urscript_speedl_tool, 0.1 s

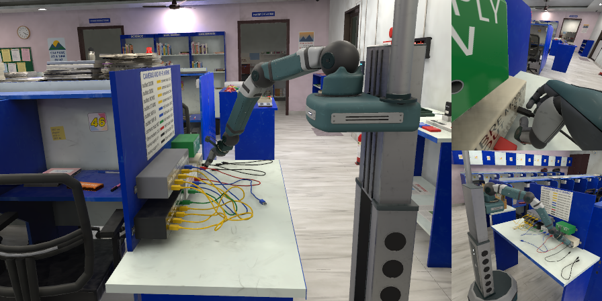R -115 508 1723, -57 82 0, 2 1 100, 11, tips 17 29 106, 17 65 108, 6 44 68. Base. Camera 546, -1 24 97, 100 3 0

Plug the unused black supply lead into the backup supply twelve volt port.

speedl(in_tool([0.006, -0.001, -0.029, 0.00, 0.00, 0.00]), a=5)
rq_move(229)
set_thumb([0.000, 0.000, 0.000])
set_index([0.003, -0.015, -0.002])
set_middle([0.000, 0.000, 0.013])
set_base([0.000, 0.000, 0.00])
